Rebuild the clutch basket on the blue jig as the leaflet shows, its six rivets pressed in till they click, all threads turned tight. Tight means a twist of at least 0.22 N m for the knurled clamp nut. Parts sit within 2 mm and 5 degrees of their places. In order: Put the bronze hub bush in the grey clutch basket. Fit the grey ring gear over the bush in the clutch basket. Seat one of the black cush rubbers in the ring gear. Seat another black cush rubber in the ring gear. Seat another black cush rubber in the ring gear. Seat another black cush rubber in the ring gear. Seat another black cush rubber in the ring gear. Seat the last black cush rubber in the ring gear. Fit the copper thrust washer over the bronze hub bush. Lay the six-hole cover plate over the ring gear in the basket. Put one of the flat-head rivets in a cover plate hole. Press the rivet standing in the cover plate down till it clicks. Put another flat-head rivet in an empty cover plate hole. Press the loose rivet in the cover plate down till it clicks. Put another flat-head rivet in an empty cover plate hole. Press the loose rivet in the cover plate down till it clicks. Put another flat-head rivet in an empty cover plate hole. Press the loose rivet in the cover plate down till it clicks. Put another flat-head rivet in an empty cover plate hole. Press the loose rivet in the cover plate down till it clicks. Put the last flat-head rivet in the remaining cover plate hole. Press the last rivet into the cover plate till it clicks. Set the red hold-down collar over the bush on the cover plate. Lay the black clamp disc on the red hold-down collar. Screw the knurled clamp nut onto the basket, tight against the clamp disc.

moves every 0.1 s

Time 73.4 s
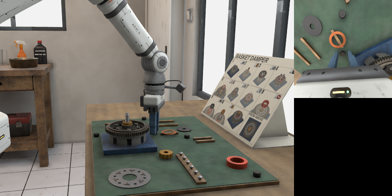C513 R505580488500600500477500403031e450459447

hold
hold
hold
hold
hold
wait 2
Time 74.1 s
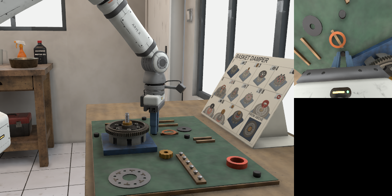C513 R505580488500600500477500403015e450459447

R500494500
R500487500
R498475499
R496468498
R490467494500501500500
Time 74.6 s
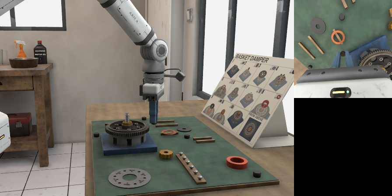C513 R504569487501600500477500403015e447454445

R484473489500503501500
R481481487500509500500
R481488487500515500500
R480493487500517500500
R480495487500518501500
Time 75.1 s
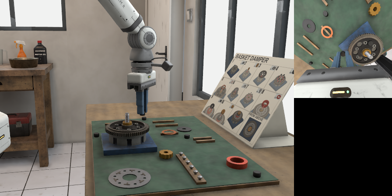C513 R494562480501600500456500410015e439442439

R479497486500518501500
R480497486499518500500
R480498486499517500500
R479499487500517500500
R479502486500514500500
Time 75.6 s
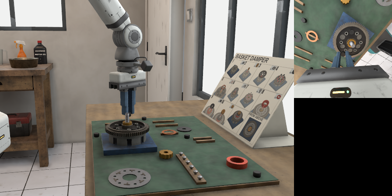C513 R484561473500600500430500429015e433435435

R480506487500510500500
R487509491500505500500
R494510496
R498507499
hold
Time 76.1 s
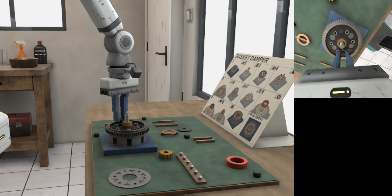C513 R479565470500600500426500433015e432434434

hold
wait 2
R500502500
R500504500
R500505500
R500505500
